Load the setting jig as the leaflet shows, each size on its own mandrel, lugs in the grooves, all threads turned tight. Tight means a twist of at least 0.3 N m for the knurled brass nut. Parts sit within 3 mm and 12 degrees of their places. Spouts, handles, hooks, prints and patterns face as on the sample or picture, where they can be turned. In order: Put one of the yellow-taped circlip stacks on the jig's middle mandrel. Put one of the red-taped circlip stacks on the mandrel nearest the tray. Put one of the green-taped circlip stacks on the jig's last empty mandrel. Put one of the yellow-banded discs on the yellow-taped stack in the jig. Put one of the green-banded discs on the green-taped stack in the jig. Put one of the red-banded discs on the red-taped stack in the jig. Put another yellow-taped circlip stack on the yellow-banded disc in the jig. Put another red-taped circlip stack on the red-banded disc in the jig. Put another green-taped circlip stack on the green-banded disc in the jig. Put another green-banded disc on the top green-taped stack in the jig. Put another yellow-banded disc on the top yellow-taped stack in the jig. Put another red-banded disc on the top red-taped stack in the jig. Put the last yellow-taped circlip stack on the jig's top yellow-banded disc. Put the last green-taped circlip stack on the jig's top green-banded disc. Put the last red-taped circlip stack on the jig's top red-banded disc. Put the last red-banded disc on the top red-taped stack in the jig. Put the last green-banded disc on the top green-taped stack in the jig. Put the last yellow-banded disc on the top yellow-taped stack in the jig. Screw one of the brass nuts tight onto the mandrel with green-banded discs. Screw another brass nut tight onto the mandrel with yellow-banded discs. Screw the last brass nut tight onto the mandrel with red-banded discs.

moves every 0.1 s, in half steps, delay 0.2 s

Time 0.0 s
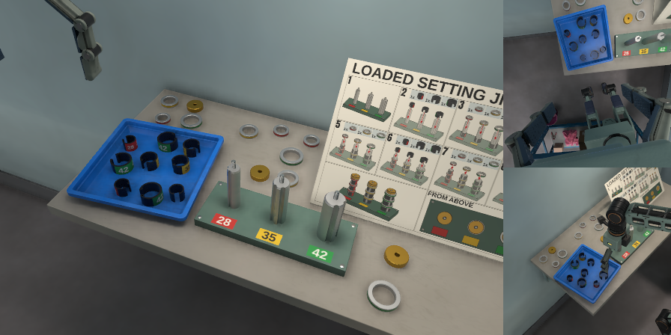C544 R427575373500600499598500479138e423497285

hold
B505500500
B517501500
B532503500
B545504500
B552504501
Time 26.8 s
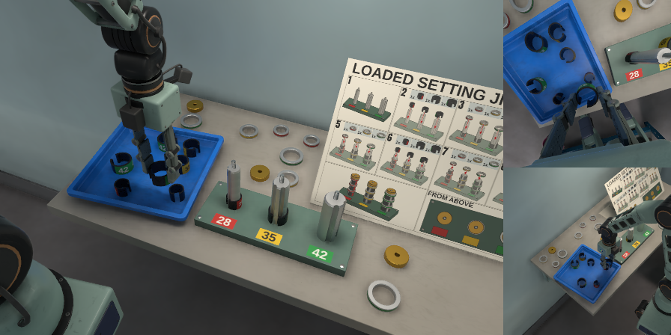C544 R456636388500600500590500457045e439500329

R590444477498450499500
R597462474498446499500
R601478474499442497500
R607492472501440498500
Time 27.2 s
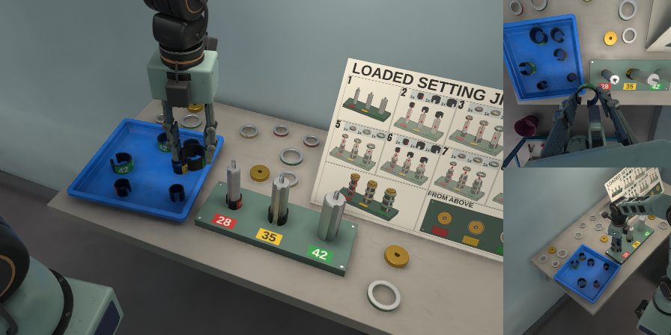C544 R476619383500600500600500494045e438499321

R608498471498438499500e553512505
R607500472499440497500
R605500471499440497500
R605498471499438497500
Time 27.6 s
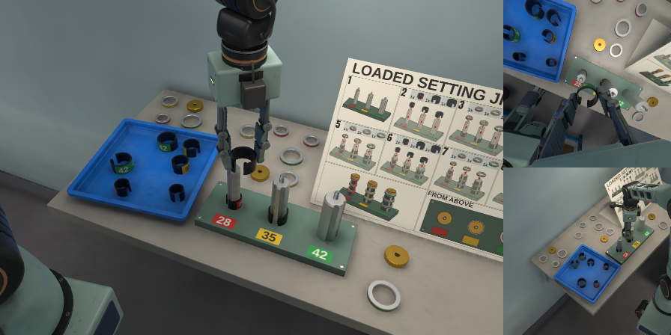C544 R499616377499600500592501538045e447500322

R605500471499440497500
R597500474500446500500
R586500476500450500500
R560504484499464497500
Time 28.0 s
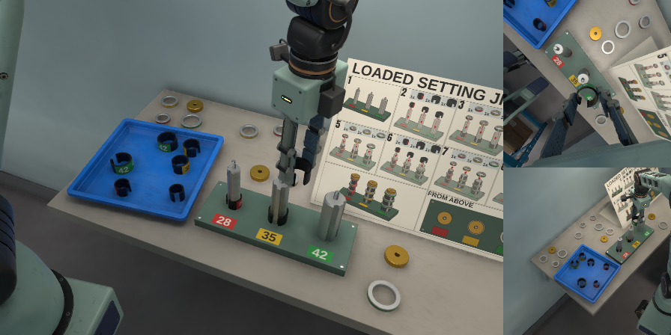C544 R522616371500600500566500575045e460505323

R538510490499478497500
R516518496499490497500
R504524500
R499520502
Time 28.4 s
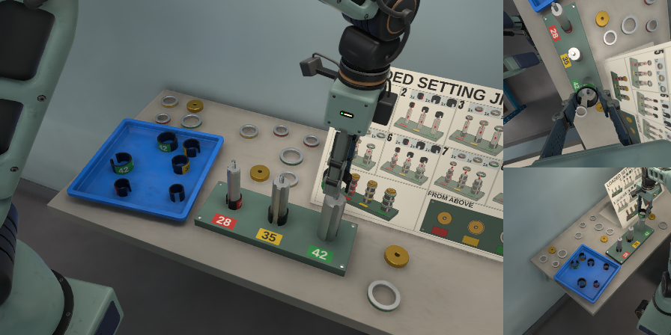C544 R536617367499600500543501590045e469510323

R499514502
R498508499
R498504499
R500502500
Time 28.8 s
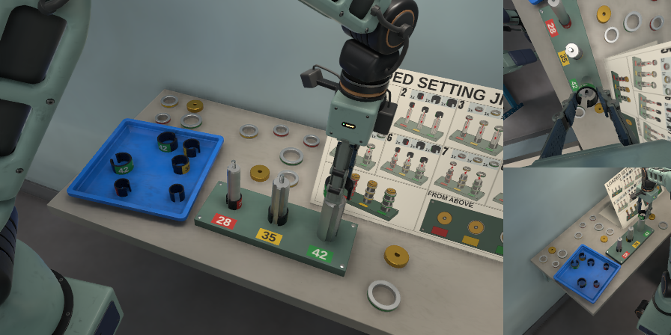C544 R537622367500600500542500591045e471511323

hold
hold
hold
R500504500
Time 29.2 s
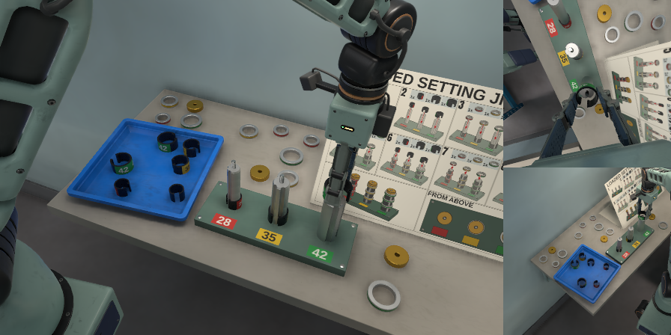C544 R537623367500600499542500591045e471511324

R501508498
R501514498
R500520500
R500536500
R501554498
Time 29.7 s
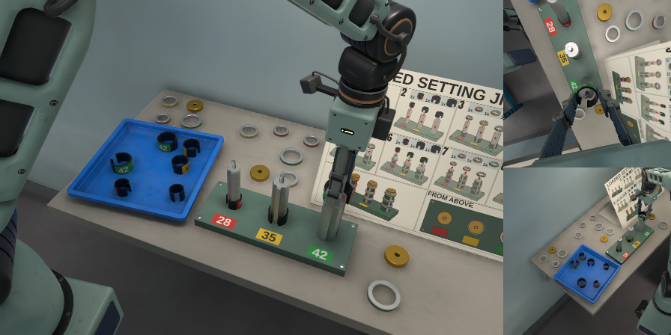C544 R537624367500600500542500591045e472512324

R501568498
R501576498
R501572498
R501562498
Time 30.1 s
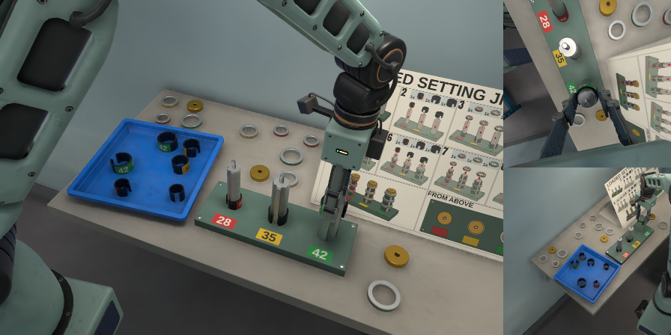C544 R536635367500600499542501591045e476515326

R501544498
R500524500500500500511
R500508500
hold
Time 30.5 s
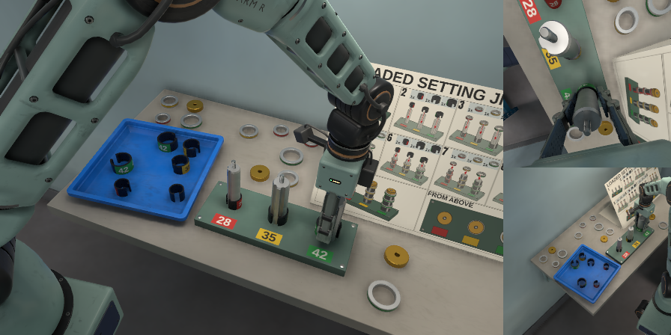C544 R536649367500600500542500591045e482520328

hold
hold
R500500500
hold
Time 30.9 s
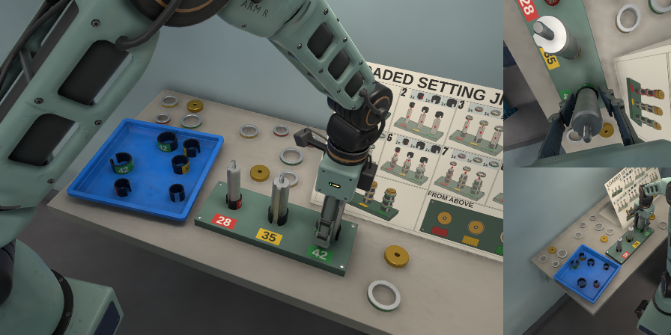C544 R536650367500600500542500591057e483521329

hold
R500488500
R500474500
R500452500
R500434500
R500416500
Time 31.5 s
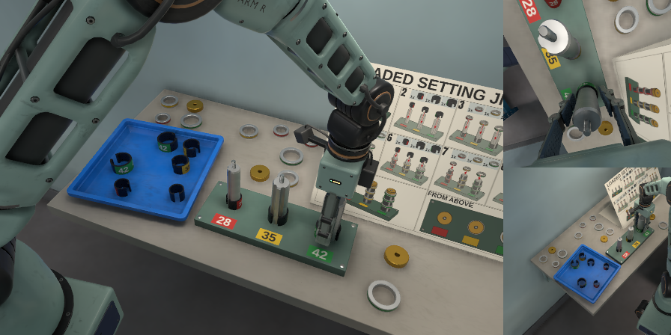C544 R536648367500600500542500591056e482520328

R497408501
R497416505500502500500
R496430511500506500504
R488456528500514500500
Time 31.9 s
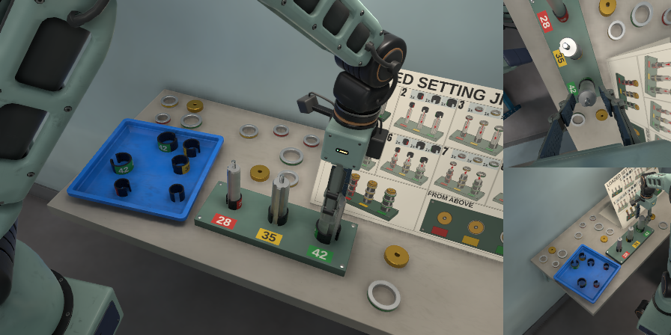C544 R536630367500600500542500591056e474513325

R481478547500522500500
R475492562499530502500
R473500570502534501500
R472504572502534501500
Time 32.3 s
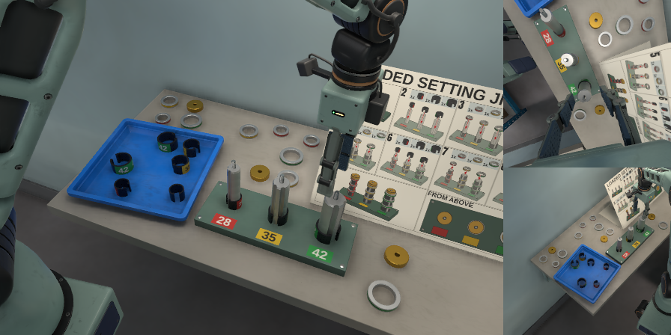C544 R534619373501600500551500586060e469510326

R472506572500534500500
R472516574500536500500
R472532574500536500500
R473552570502534501500
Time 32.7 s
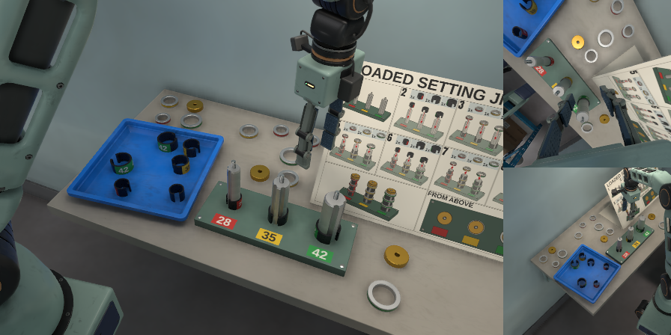C544 R529620386500600500569500572060e469513334

R476566560503530499500
R484578544501522498500
R489582531501512498500
R496576514502506501500
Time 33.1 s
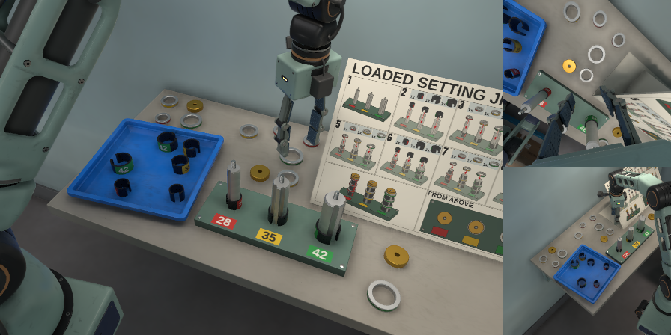C544 R522628401499600499586501551060e470519345

R498564503
R501546498
R500528500501500498500
R500516500
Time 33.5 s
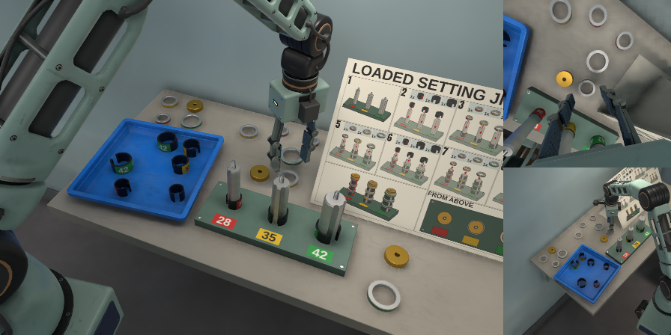C544 R520647407499600500590501543060e474526351

R498510499
hold
hold
hold
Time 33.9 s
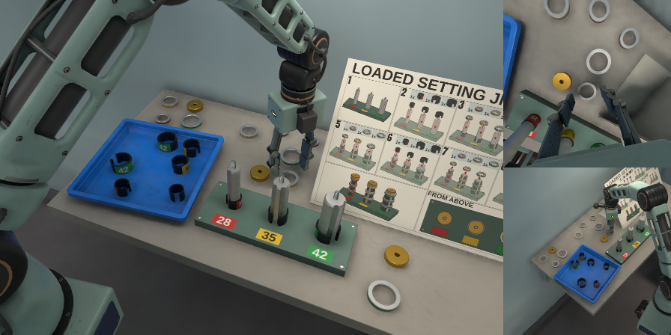C544 R520651407500600500590500543060e475528353

R500510500
R500518500
R501524498
R500524500
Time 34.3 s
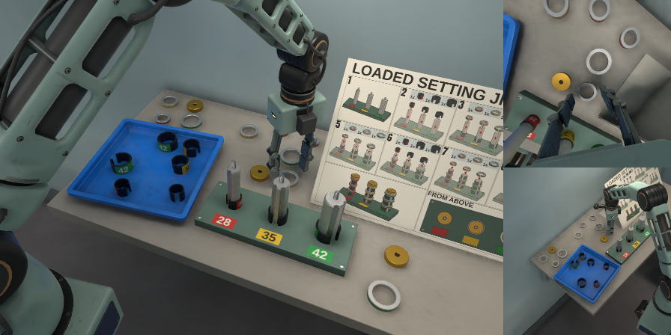C544 R520652407500600500590500543060e475528353

R500520500
R500512500
hold
hold
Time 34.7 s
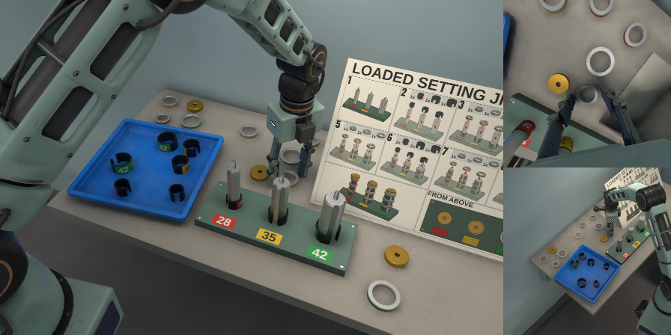C544 R520657407500600500590500543060e477530354

R500500500500500500460
R500500500500500500460
R500500500500500500460
R500500500500500500460
R500500500500500500490
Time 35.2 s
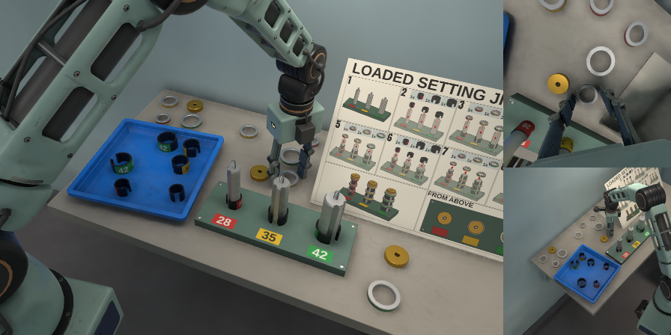C544 R520658407500600500590500543053e477531354

R500500500500500500490
R500500500500500500490
hold
hold
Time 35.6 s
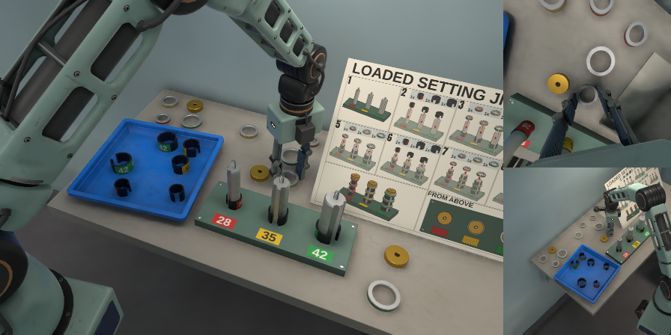C544 R520658407500600500590500543047e477531354

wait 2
R500488500
R500474500
R500448500
R500426500
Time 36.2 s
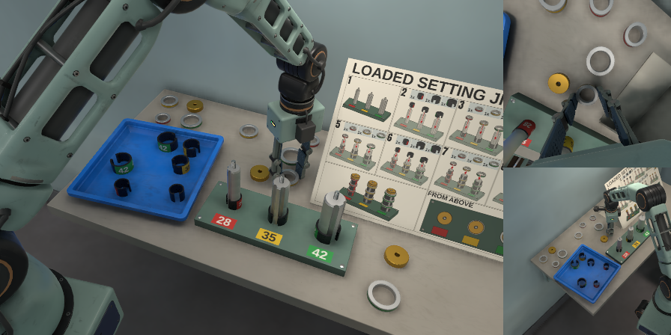C544 R520657407500600500590500543047e477530354

R498408492
R494402483500502500500
R489406463499506502500
R487414443499508502500
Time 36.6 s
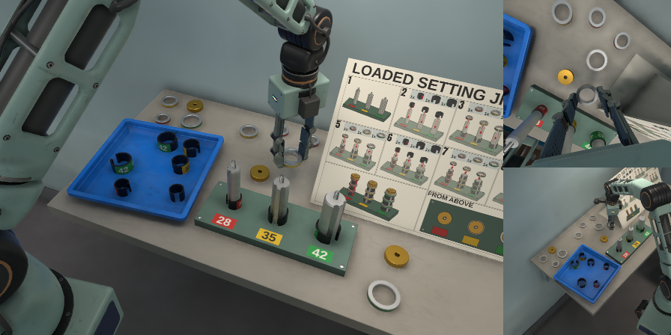C544 R520639406500600500590499543047e472523349

R483430423499512502500
R480448412499514502500
R480470412499514502500
R482486417499512502500
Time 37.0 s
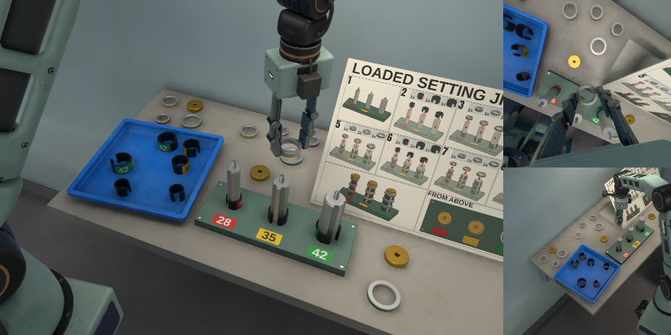C544 R517622392500600501593500537047e463511338

R487500439497508501500
R493508465498506499500
R497518485
R499524495
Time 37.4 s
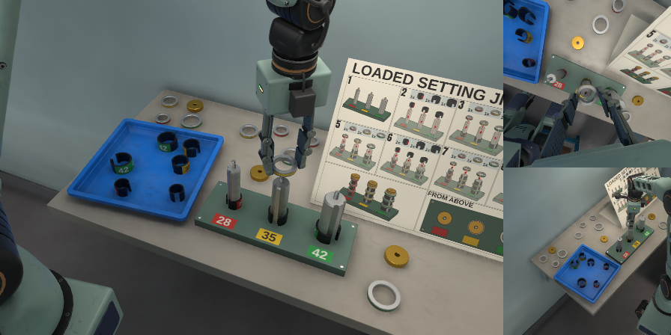C544 R514619377500600500596500529047e455504328

R500522500
R501516503
R502508501
R500504500
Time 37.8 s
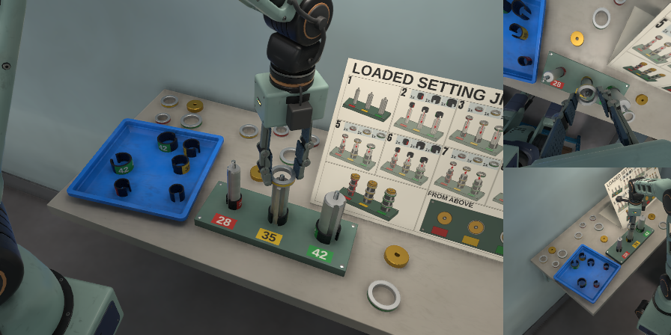C544 R513624376500600500596500528047e456505328

hold
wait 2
R500502500
R498508499
R499512497
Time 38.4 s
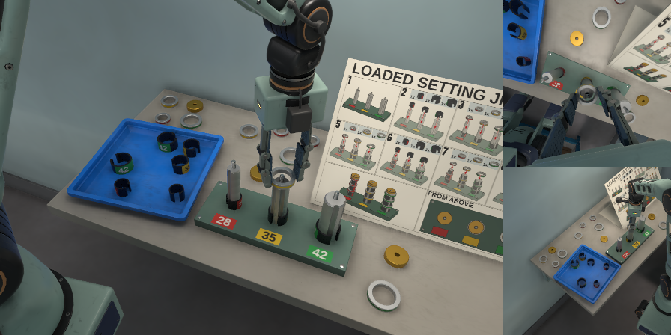C544 R513625376500600500596500528047e457505328

R501516498
R500526500
R500538500
R500552500
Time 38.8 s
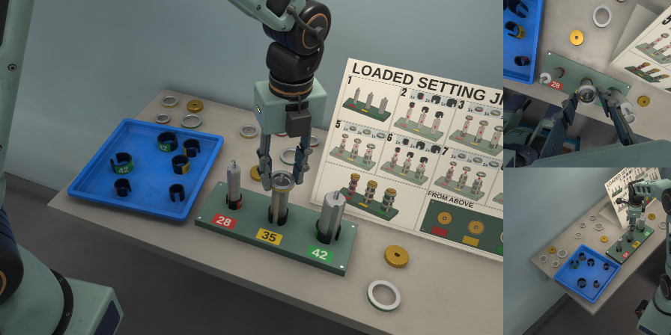C544 R513627375501600500596500528047e458506329

R500562500
R500556500
R498546499
R500530500
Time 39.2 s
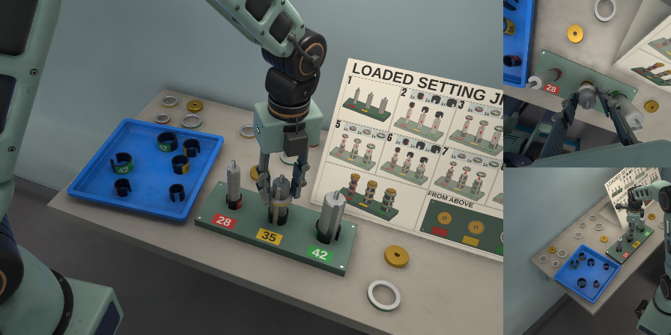C544 R513636375500600500596500528047e463509333

R500518500500500500510
hold
hold
R500500500
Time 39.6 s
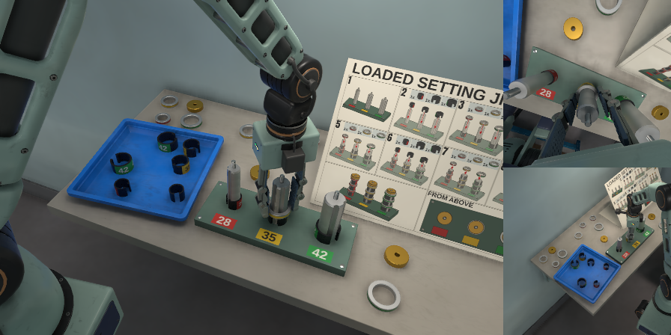C544 R513646375500600500596500528047e466512336

hold
hold
hold
R500486500
R500470500
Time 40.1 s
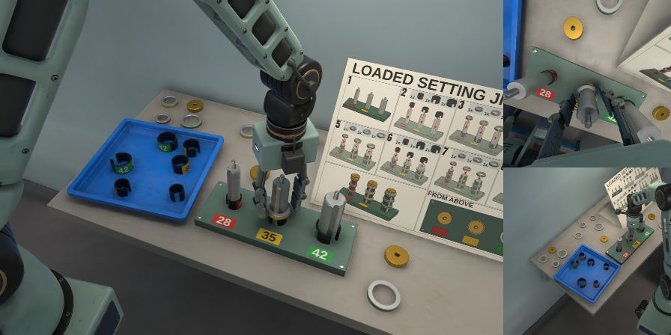C544 R513646375500600500596500528057e466512336

R500444500
R501424498500500500511
R511412490
R521414480499502502500
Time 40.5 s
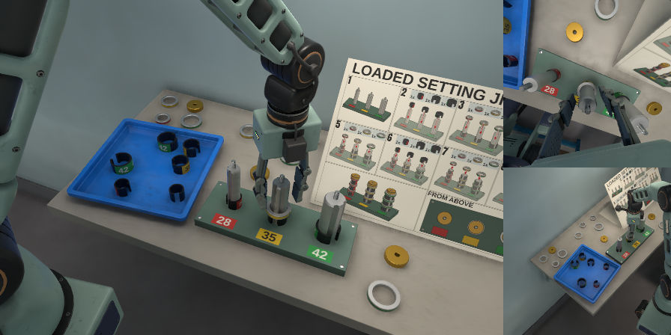C544 R513637375500600500596500528057e463509333

R542434464499506502500
R561458448499508502500
R575480435500510500500
R581500429500512500500
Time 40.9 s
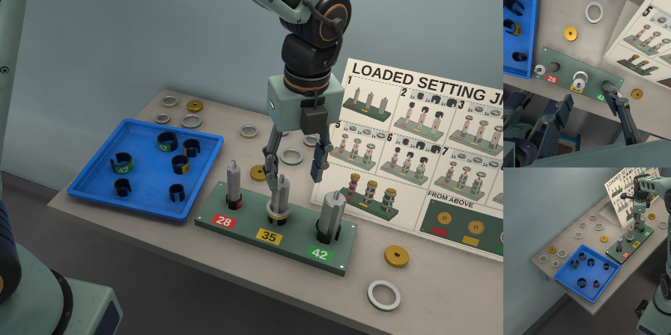C544 R518622371500600500596500527068e457505327

R583518430500512500500
R581534434500510500500
R574550437498510499500
R571562439498510499500
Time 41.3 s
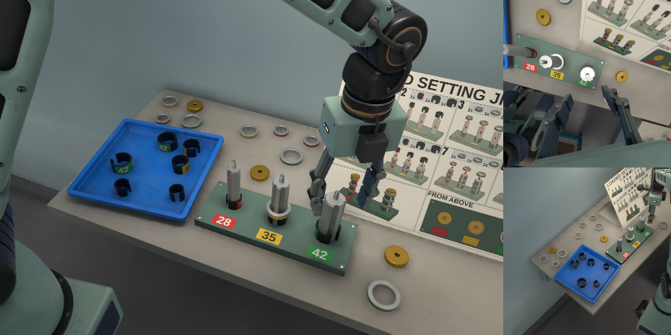C544 R538622355499600500598500518068e465508324

R566572444499508497500
R557576450499508497500
R546576462
R533570475501504498500
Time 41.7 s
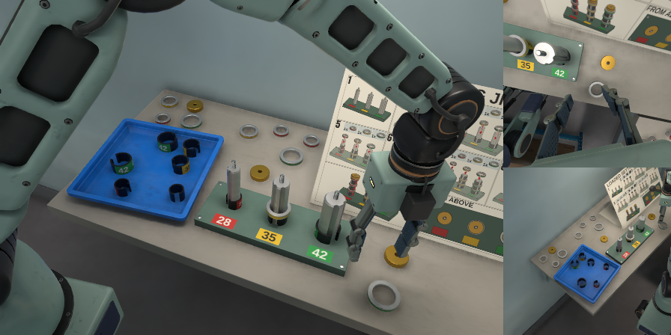C544 R553636342499600500599501511068e479516323

R516552489
R505530496
R497518501
R500512500
